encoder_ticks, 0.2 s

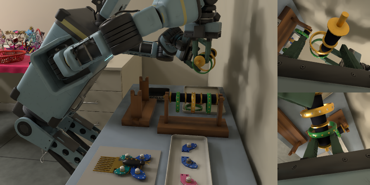R joints 154 36 -92 77 -72 108 153, 582 -247 233, 0 0 -100, 94 -33 0, 29. L joints 117 10 -65 99 -137 50 138, 590 -161 222, 55 -78 -28, 32 -11 94, 86. Torso joints 232. Base. Camera 530 -1178 431, -16 93 -33, 99 17 -2
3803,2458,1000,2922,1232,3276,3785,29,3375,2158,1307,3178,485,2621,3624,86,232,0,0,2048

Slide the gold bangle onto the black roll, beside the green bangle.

3804,2459,1001,2921,1232,3276,3784,18,3386,2208,1310,3250,510,2652,3610,76,232,0,0,2048
